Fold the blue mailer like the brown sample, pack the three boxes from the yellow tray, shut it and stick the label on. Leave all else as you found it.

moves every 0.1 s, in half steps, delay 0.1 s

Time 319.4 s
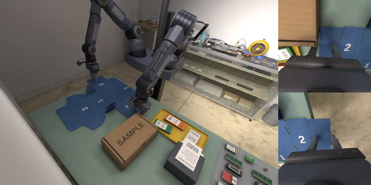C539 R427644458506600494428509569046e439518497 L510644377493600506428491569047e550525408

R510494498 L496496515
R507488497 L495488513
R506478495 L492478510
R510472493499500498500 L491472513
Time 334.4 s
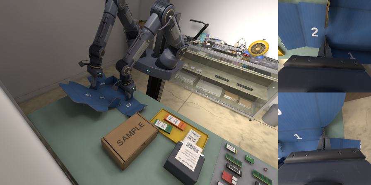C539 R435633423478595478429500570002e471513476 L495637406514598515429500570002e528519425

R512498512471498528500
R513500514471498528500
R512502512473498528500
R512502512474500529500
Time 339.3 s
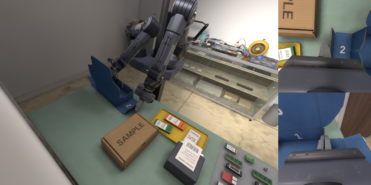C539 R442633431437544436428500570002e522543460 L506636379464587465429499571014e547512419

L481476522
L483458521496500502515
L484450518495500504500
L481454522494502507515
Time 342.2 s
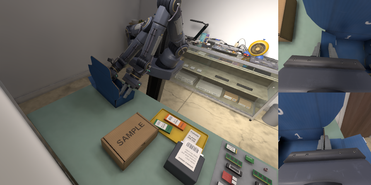C539 R442633431438544435428500569002e521543459 L485628396452577458431496572027e535509432

R497502497500498500500 L497502497500500500500e500500500
R498502496
L497502493497500499511
L501502502
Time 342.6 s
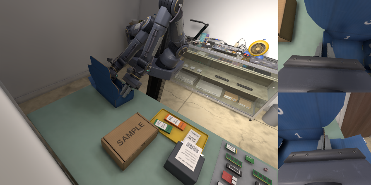C539 R441633430439545435428500569002e520542460 L485628396451577458431495572015e536509431

R501502502
hold
hold
hold
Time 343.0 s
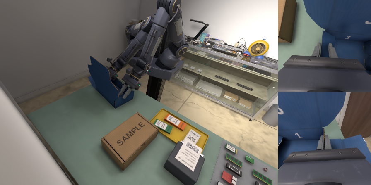C539 R442633430438545435428500569002e520542460 L485628396452577458431496572027e535509432

hold
L501500502499500498500
R501506502 L497502508499500492503
R501510502 L492504512499502487500
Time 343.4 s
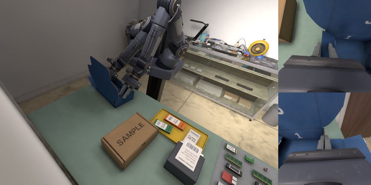C539 R442633430438544435428500569002e520542460 L485628396452577457431497572027e533508433

L491514509
L492526501
L494534496e484528474
L493536494500500500486e491532465
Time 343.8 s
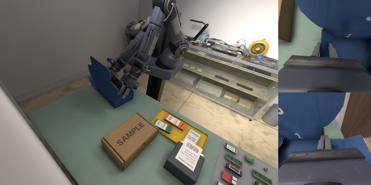C539 R442633430438544435427500569002e520542459 L483633397456579458431501573030e529511434

L498532490
L501530488500500500483
L503530488
L502534490500500500492
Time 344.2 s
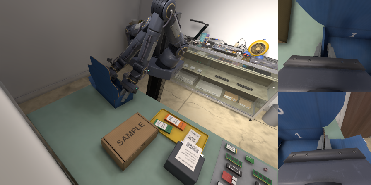C539 R442633430438544435427500569002e520542459 L483637395456579458431500573015e528516428

L505532491
L504530494
L506530493
L506532493
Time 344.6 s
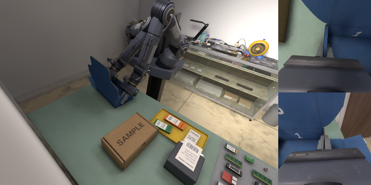C539 R442633430438544435427500569002e520543459 L483640394455578458432500573009e528519426

L507534492
L507534492
L507532490
hold
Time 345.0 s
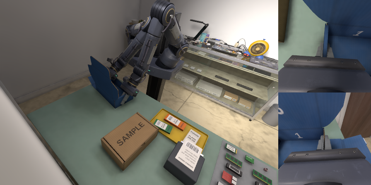C539 R442633430438544435427500569002e520543459 L483641394456580459432500573010e528519425

R500510500 L507532490
hold
hold
R499500498500498500500
hold
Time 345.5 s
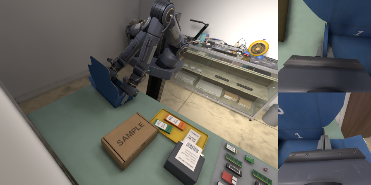C539 R441633430439544435427500569002e520542459 L483641394456580459432500573010e528519425

hold
hold
R499500498500498500500
hold
hold
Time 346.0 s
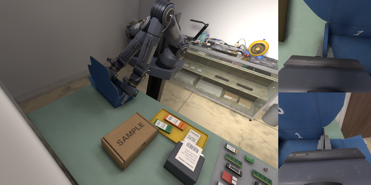C539 R441633430440545434426501568002e519542459 L484641394456580459432500573009e528519425

hold
hold
R501500497500502500512
hold
hold
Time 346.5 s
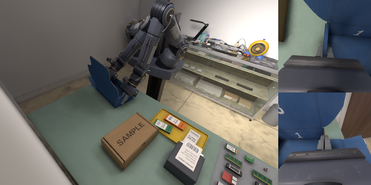C539 R441633430439545434427501568002e519542459 L484641394456580459432500573009e528519425

hold
hold
hold
R501494502504504498510 L505528491496498502497
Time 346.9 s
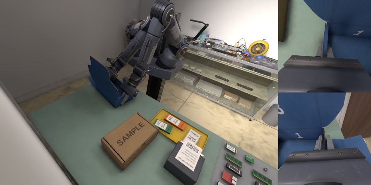C539 R442633430439545434427501568014e519542459 L484641394456580459432500573009e528519425

R506484508511506491500 L503522492
R512470512520506480500 L502516495496500502500
R514460516524506476500 L498510496
R503458525524506476476 L498508496
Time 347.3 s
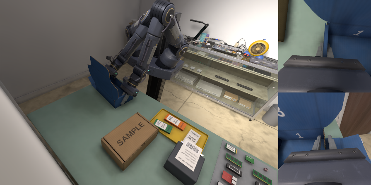C539 R443629432442556441429500571024e516525467 L484641394456580459432500573009e528519426

R489464543524504476500
R470478560521504478500
R450492573518502481500
R439502583515502484500
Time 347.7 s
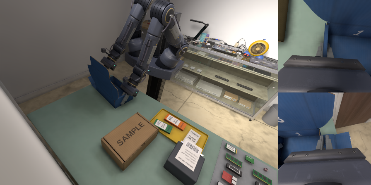C539 R438622444452575455432500573000e497507478 L484641394456580459432500573009e528519426

R435506584515502484500
R439510583515502484500
R440518580515502484500
R453538565512500488500
